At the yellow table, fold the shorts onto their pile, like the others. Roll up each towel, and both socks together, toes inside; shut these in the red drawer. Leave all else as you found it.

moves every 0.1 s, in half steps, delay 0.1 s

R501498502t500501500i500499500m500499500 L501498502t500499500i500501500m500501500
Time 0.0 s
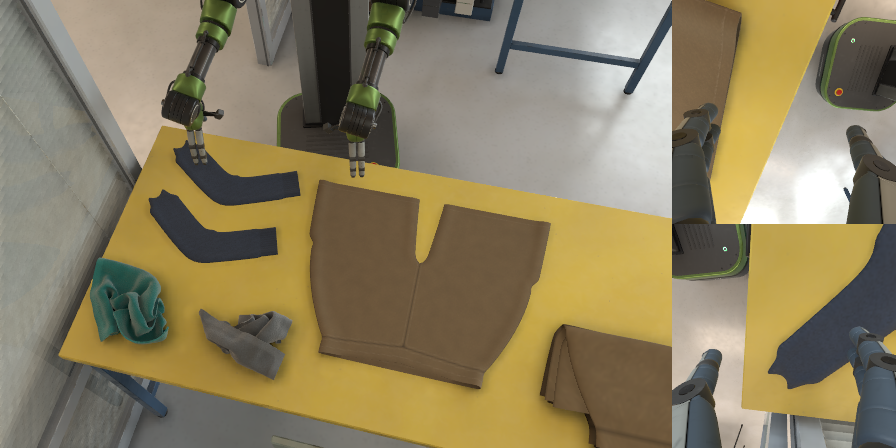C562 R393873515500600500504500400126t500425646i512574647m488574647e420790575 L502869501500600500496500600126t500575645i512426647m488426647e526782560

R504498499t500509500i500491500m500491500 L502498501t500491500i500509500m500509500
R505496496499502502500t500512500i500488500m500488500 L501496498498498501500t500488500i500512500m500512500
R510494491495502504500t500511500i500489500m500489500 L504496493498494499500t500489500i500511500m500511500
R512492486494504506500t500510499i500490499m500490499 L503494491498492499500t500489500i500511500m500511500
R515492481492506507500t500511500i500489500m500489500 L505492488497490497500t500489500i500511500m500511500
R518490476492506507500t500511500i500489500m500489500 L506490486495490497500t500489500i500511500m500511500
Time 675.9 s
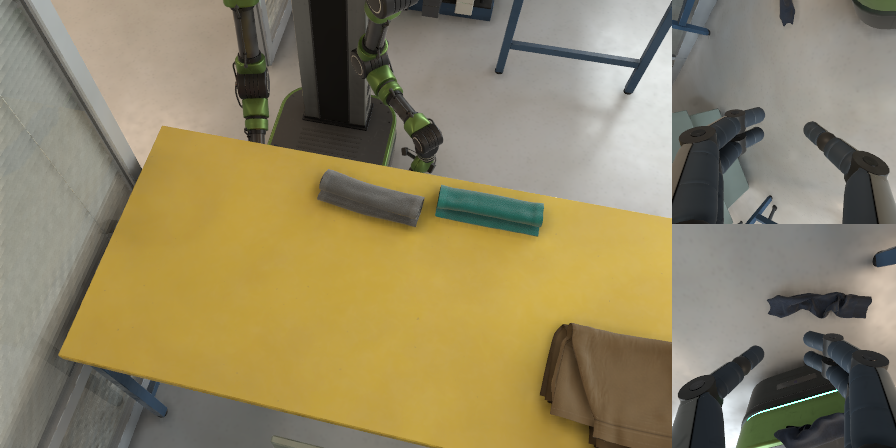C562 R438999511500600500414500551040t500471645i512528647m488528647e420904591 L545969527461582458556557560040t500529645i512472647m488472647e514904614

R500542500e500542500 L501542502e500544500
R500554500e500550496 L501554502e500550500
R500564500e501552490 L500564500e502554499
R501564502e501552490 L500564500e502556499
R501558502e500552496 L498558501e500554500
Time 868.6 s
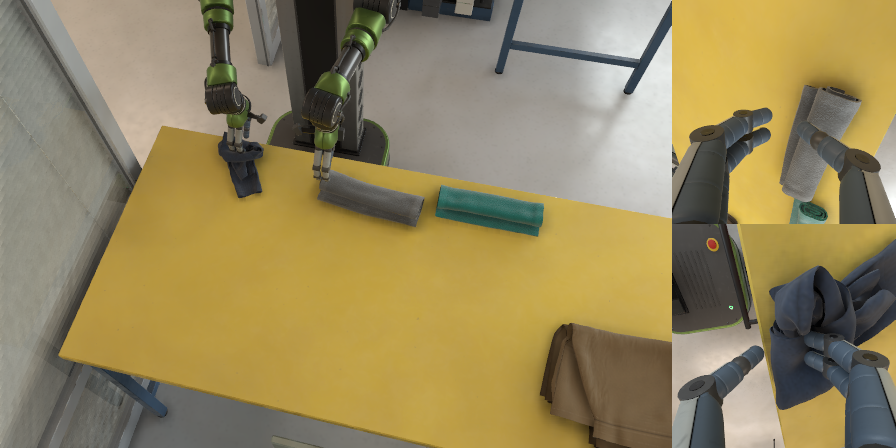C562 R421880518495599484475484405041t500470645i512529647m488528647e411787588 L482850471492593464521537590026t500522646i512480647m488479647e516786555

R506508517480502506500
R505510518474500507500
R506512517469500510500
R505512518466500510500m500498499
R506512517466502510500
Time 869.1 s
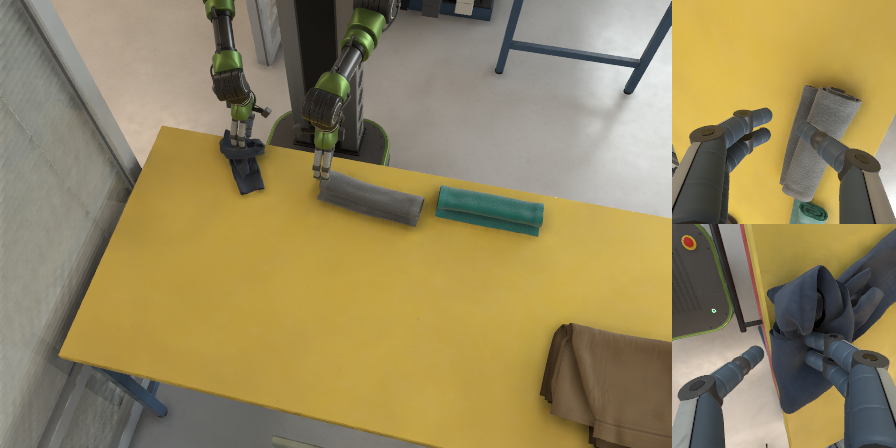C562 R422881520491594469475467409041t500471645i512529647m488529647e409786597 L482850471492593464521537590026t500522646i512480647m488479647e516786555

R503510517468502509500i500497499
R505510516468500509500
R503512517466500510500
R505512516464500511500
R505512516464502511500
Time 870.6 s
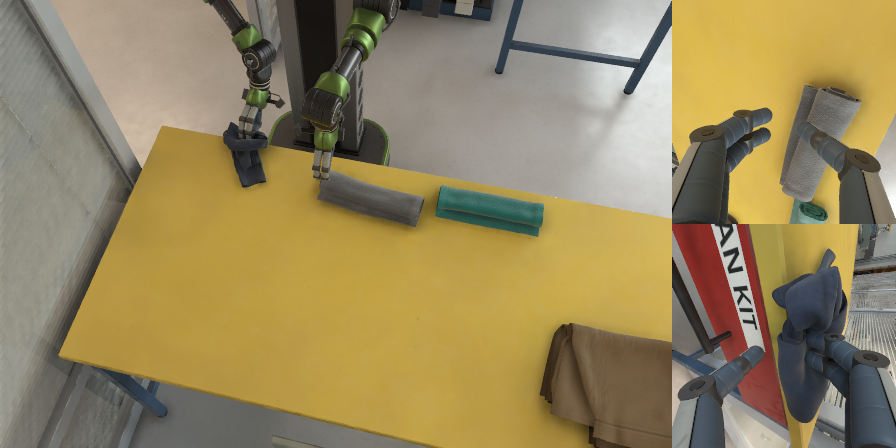C562 R424886525475551418486414451041t500471645i512529647m488528647e391782607 L482850471492593464522537590026t500522646i512480647m488479647e516786555

Ri500494499
Ri500494499
hold
R499500503t500503500i500496499m500496500
R499498503t500505500i500498499m500495500
Ri500499500
R501496502t500504500m500495500
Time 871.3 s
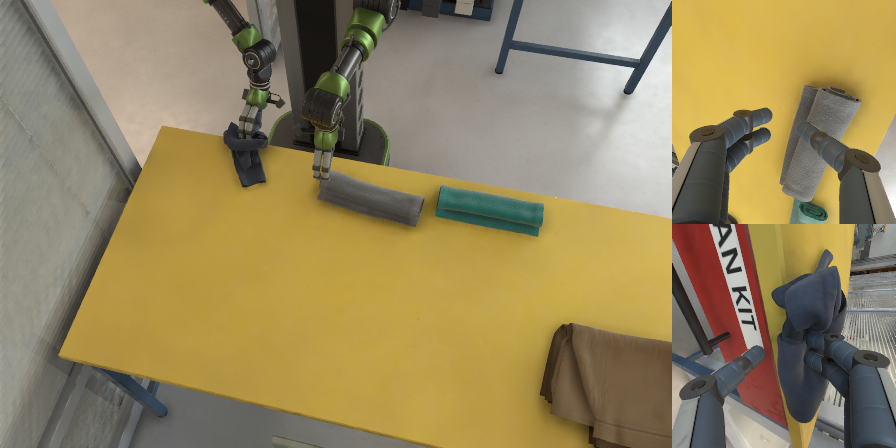C562 R423885525475550417485413452037t500474645i512529647m488526647e391782607 L482850471492593464522537590026t500522646i512480647m488479647e516786555

R500494500t500504500i500499500m500494500
R500494500t500504501i500499500
R500494500t500504500m500494499
R500494500t500505500m500493499
R500494500t500506500
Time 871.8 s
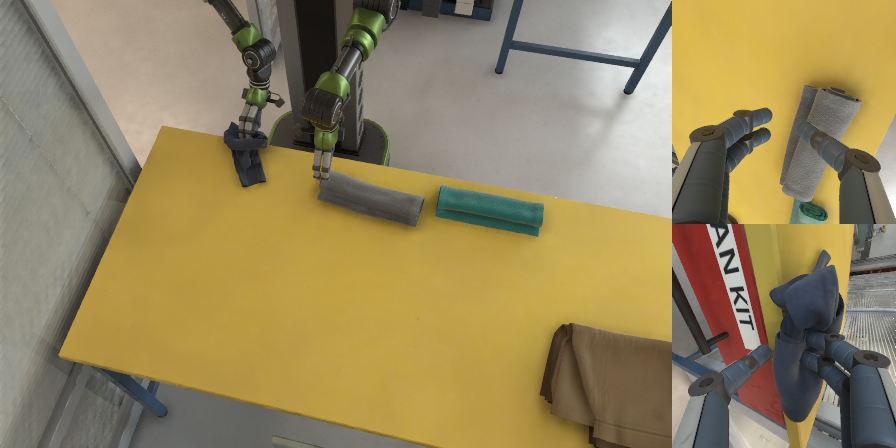C562 R423885525475550417485414452030t500479646i512530647m488523647e391782607 L482850471492593464522537590026t500522646i512480647m488479647e516786555

R500494500t500505500m500494500
R500494500t500505500m500494500
R499492498t500505500m500494500
R499492498t500505500m500493499
Rt500505500m500492499
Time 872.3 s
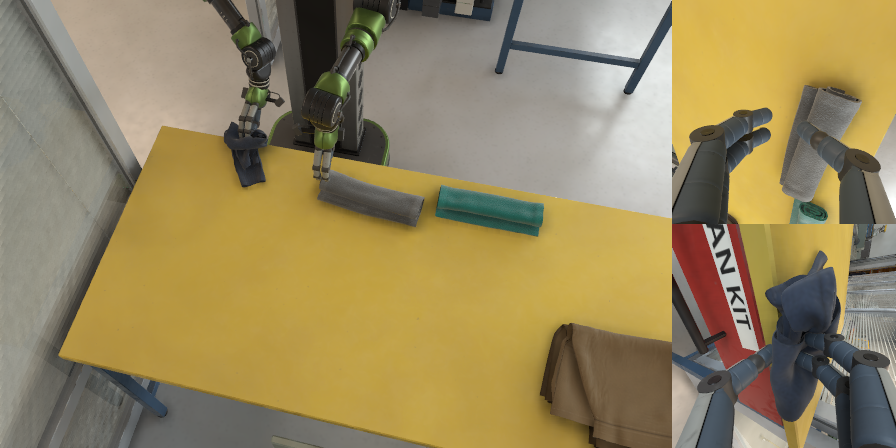C562 R423883525475550417485414452019t500487646i512529647m488517648e390782608 L482850471492593464522537590026t500522646i512480647m488479647e516786555

R500494500t500506500m500492499
Rt500506500m500492499
Rt500507500m500496499
Rt500507499
Rt500506497i500496499m500492497
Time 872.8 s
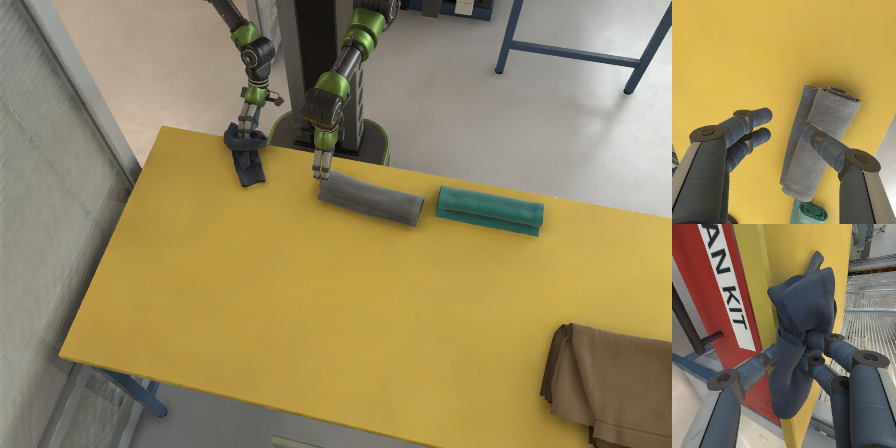C562 R423882524475550417485414452013t500492647i512529647m488515649e390782609 L482850471492593464522537590026t500522646i512480647m488479647e516786555

Rt500508496i500493499m500488496
Ri500494499
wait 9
R503496501502500499500
R503492501503500498500
R503484501508500497500
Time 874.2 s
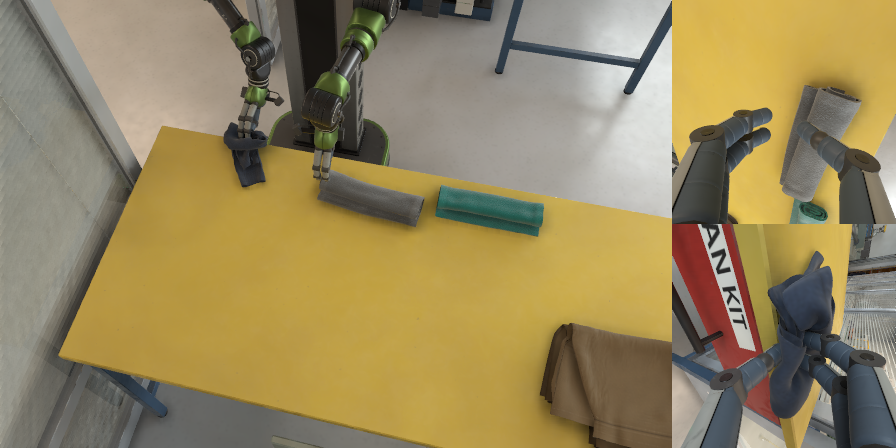C562 R423882524475551418485414451008t500494646i512525646m488515649e390782609 L482850471492593464522537590026t500522646i512480647m488479647e516786555

R500480500512502497500
R500474500516502495500i500497499m500488496
R502472499520500494500t500508496i500496499
R502470496522498493500t500509496m500487496
R501470494523498492500t500510495i500495499m500487495
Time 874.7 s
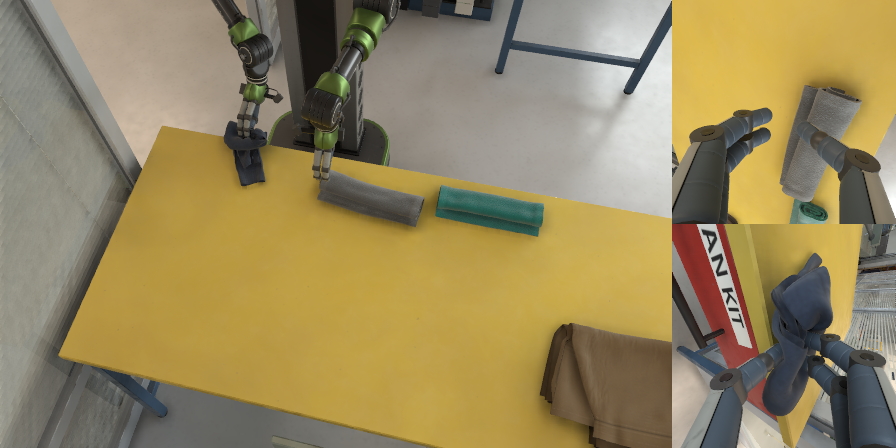C562 R423878524476560423483420443007t500495646i512525646m488514648e391781614 L482850471492593464522537590026t500522646i512480647m488479647e516786555

R499470491525498491500t500510495i500494499m500486495
R497472488527498490500t500511494
R498472485527496490500t500512494i500494498m500485494
R498474482528494492500t500513494i500493498m500484494
R498476482528494492500t500513493
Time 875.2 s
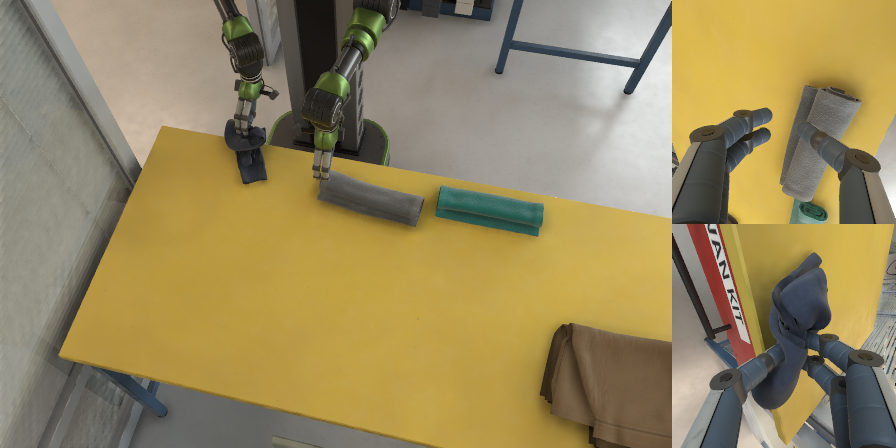C562 R423873522481573434480432430006t500495645i512524646m488514649e397781616 L482850471492593464522537590026t500522646i512480647m488479647e516786555

R497478481526492493500t500514493i500493498m500483493
R496478479526492493500t500515492i500492498m500482493
R496478479527492495500t500516492i500491498
R497482476527492495500t500516491m500481492
R497486476527492495500
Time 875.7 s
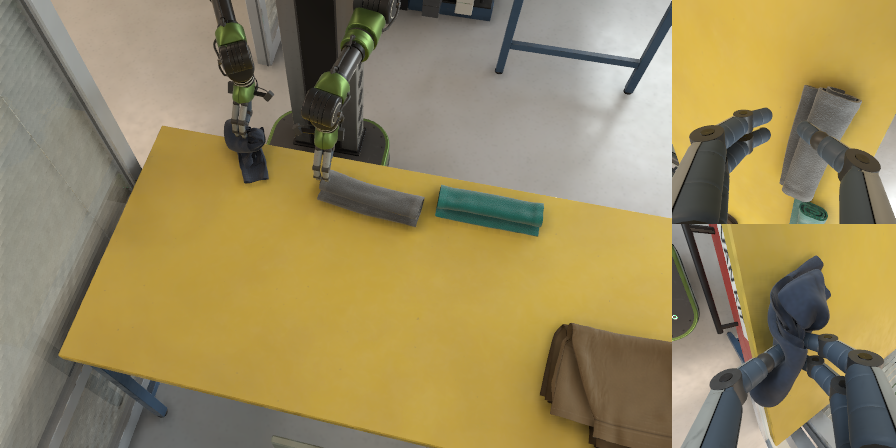C562 R423868518489585449481448417006t500495645i512522646m488514648e405783611 L482850471492593464522537590026t500522646i512480647m488479647e516786555

R496490474527492495500
R495492473526492496500
R496496472526490496500
R495498470524490497500
R496498467524490497500
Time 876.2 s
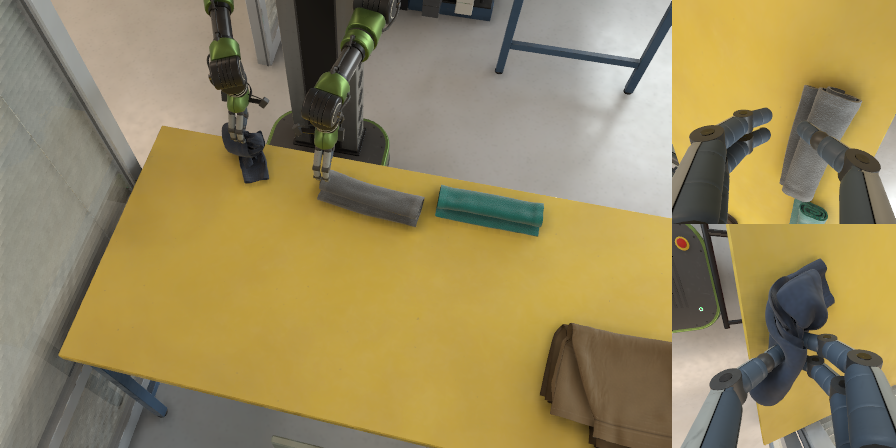C562 R422867513494594466485466407005t500495645i512522646m488513648e409786598 L482850471492593464521537590026t500522646i512480647m488479647e516786555

R496498467524490497500
R496500467524490497500
R496502467522490498500
R495504470521490499500
R496506472521492499500
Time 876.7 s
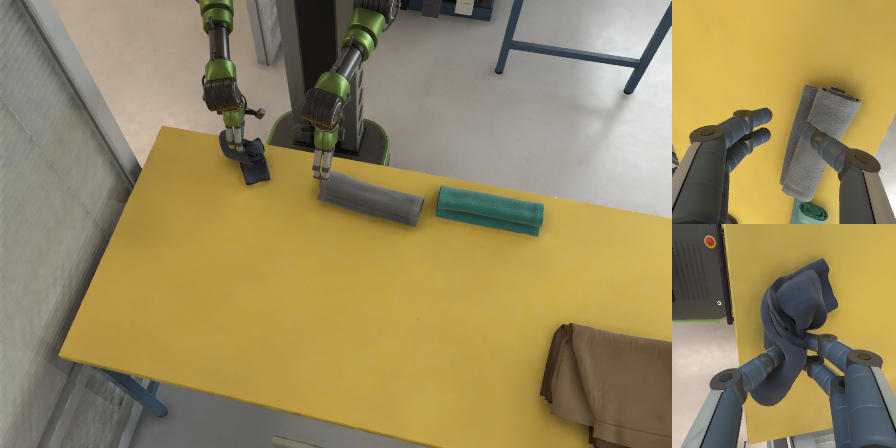C562 R421867506499599484492484402005t500495645i512522646m488513648e412786579 L482850471492593464521537590026t500522646i512480647m488479647e516786555

R497510473521492499500
R497512473518492498500
R498514475516492499500
R499514479513494499500
R499512484512496500500
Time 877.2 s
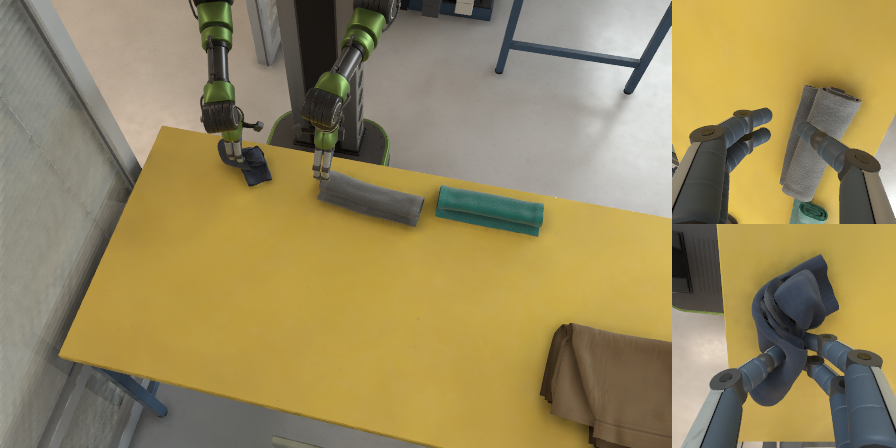C562 R421869501500600496498496400005t500495645i512522646m488513648e413784567 L482850471492593464521537590026t500522646i512480647m488479647e516786555

R498508489
R500504496
R500502500
hold
hold
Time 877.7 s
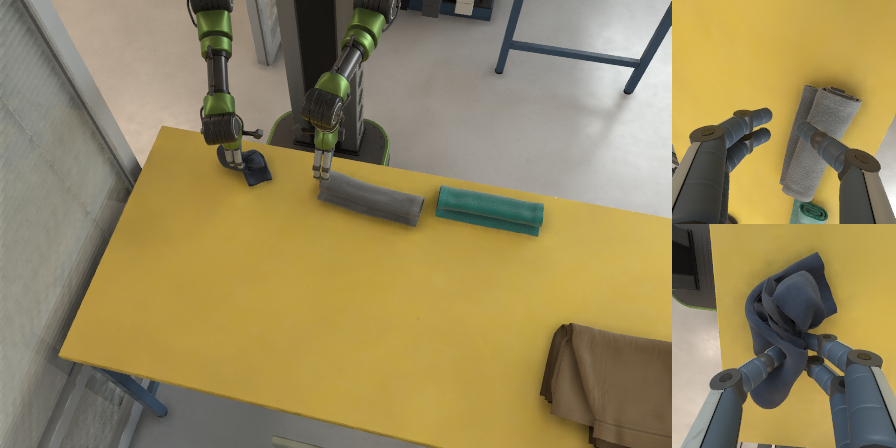C562 R420871498500600501499501400005t500495645i512522646m488513648e414783560 L482850471492593464521537590026t500522646i512480647m488479647e516786555

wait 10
Rm500482493
Rt500506495i500496498m500490495
Rt500488500i500503500m500505498
R500500500t500476501i500508501m500515499
R499500498t500474501i500509501m500518499
R501498497497498499500i500506501
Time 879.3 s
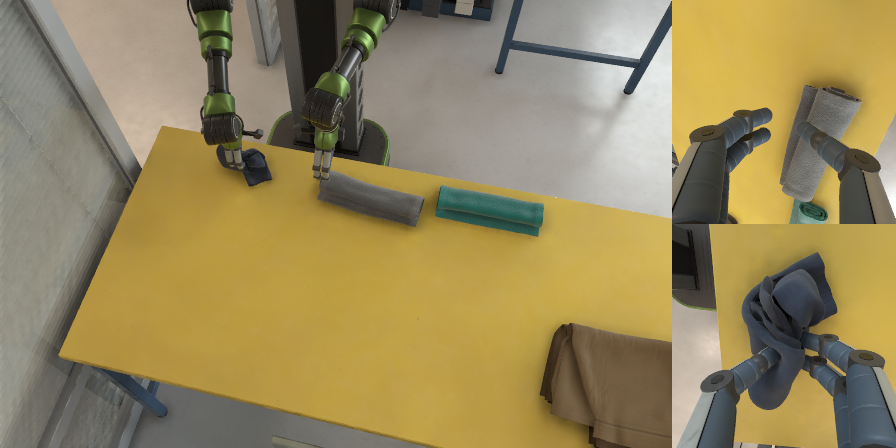C562 R421872498500600501499501400026t500480646i512526646m488521647e414783559 L482850471492593464521537590026t500522646i512480647m488479647e516786555

R500498496t500493500m500506500
R500498496496500500500t500499500
R500500496
R500500496496500500500
R500498493
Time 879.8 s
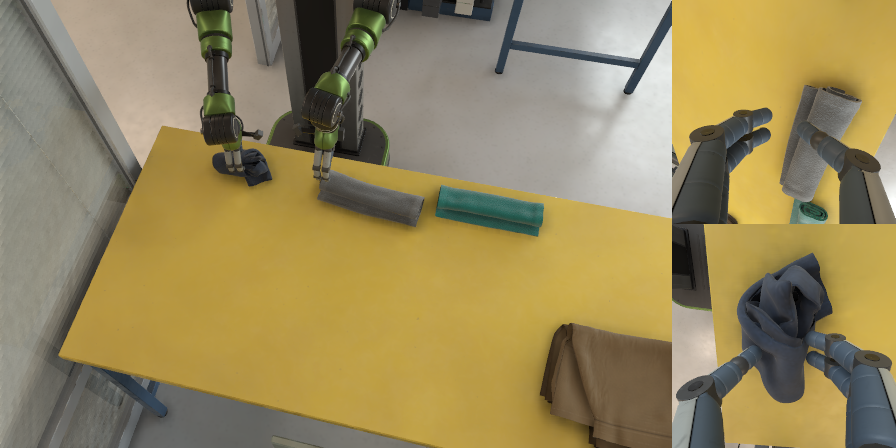C562 R420872497500600499500499400045t500468646i512530647m488530647e414783559 L482850471492593464521537590026t500522646i512480647m488479647e516786555

R501498490496500500500
R501498487494500499500
R500500486493500500500
R499498484493500500500
R499498484493500500500
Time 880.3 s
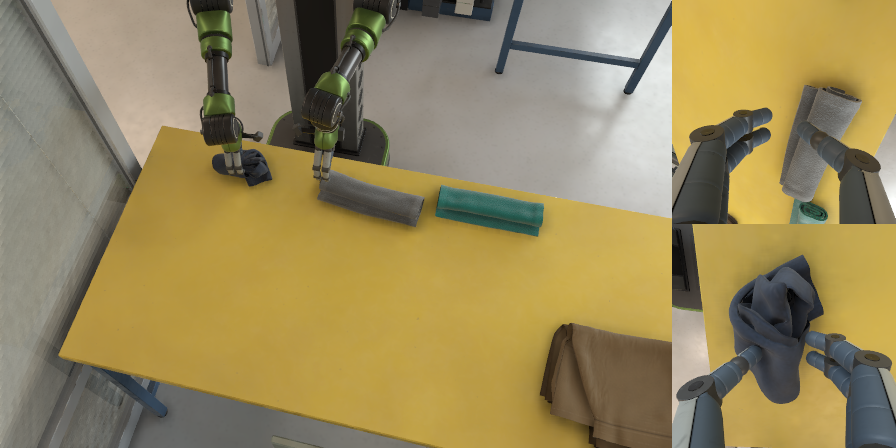C562 R421872494500600496500496400045t500468646i512530647m488530647e414782559 L482850471492593464521537590026t500522646i512480647m488479647e516786555

R500498488494500502500
R500500493496500500500
R500498496496500500500
R500498500496500500500
R499494503
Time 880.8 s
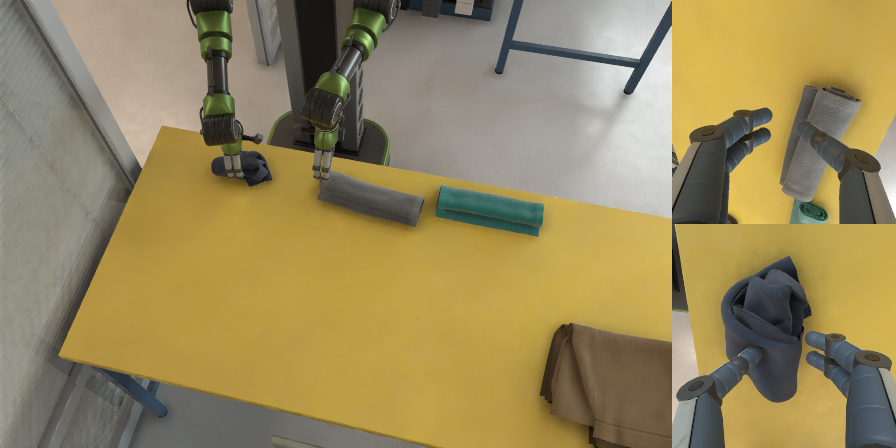C562 R420872492500600492500492400045t500468646i512530647m488530647e414782558 L482850471492593464521537590026t500522646i512480647m488479647e516786555

R500494504497500499500
R500492504497500499500
R500490504
R500488507497500499500
R500486507
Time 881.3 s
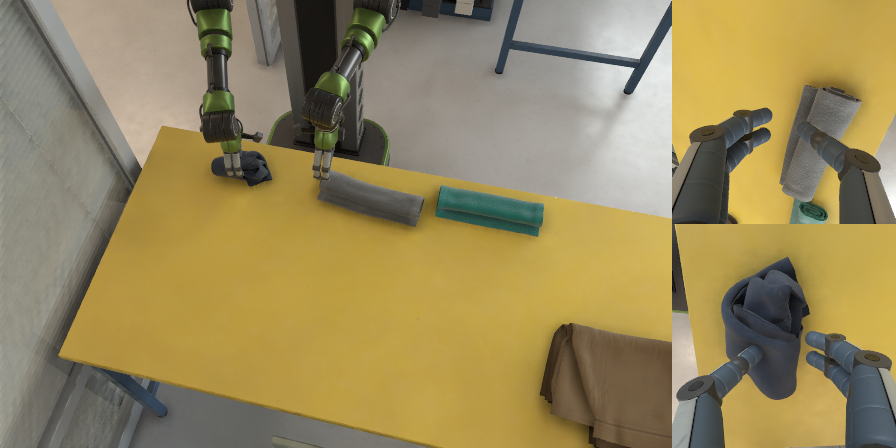C562 R420870492500600490500490400045t500468646i512530647m488530647e413783561 L482850471492593464521537590026t500522646i512480647m488479647e516786555

R500486507496500500500
R500486507
R495484510494502502500
R491482513493502500500
R485478517491504501500
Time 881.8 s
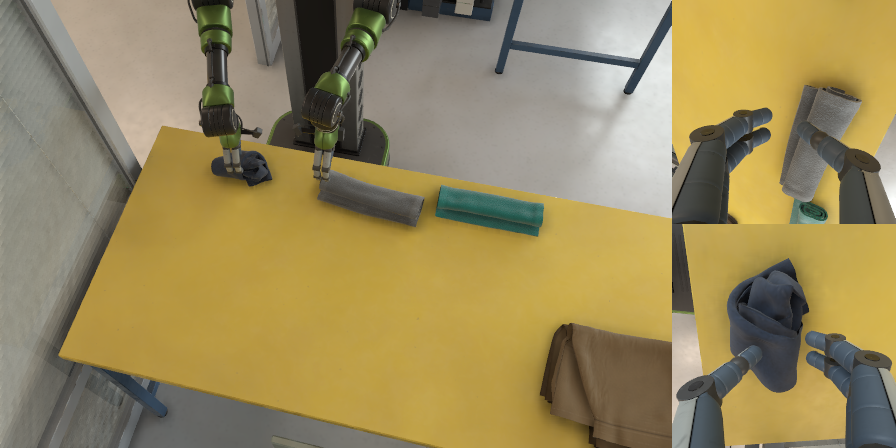C562 R420868493500599488500488401045t500468646i512530647m488530647e413784565 L482850471492593464521537590026t500522646i512480647m488479647e516786555

R481478522488506500500
R474474526487506501500
R469472529484508501500
R463470531482510502500
R460468535481510503500
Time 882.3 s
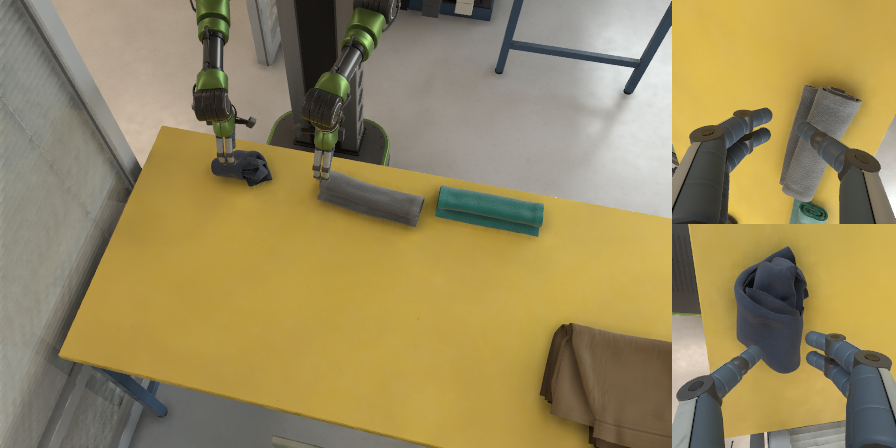C562 R415862497499598478495478403045t500468646i512530647m488530647e411786579 L482850471492593464521537590026t500522646i512480647m488479647e516786555

R457466537481510503500
R459468536481510503500
R464472530482510502500
R473480522487508501500
R485486514
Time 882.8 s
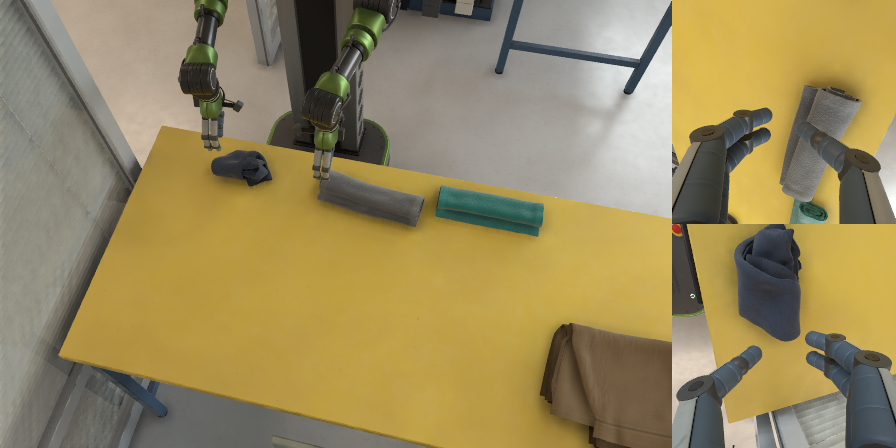C562 R407856503496594466489466407045t500468646i512530647m488530647e411787591 L482850471492593464521537590026t500522646i512480647m488479647e516786555

hold
hold
R499500503
hold
hold
